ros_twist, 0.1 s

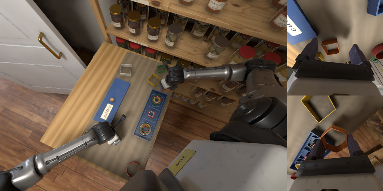R 327 -339 102, 17 -4 -98, -23 -97 0, 65. L 321 81 82, -1 0 -100, -100 7 1, 90. Base. Camera 199 -35 795, 23 -21 -95, -67 -74 0

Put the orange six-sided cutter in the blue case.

right_twist: {linear: {x: -0.057, y: 0.184, z: -0.003}, angular: {x: -0.02, y: -0.01, z: 0.27}}
right_gripper: {position: 0.052}
left_twist: {linear: {x: 0.124, y: 0.192, z: 0.001}, angular: {x: -0.01, y: -0.01, z: 0.55}}
left_gripper: {position: 0.090}
cmd_vel: {linear: {x: 0.000, y: 0.000}, angular: {z: 0.00}}
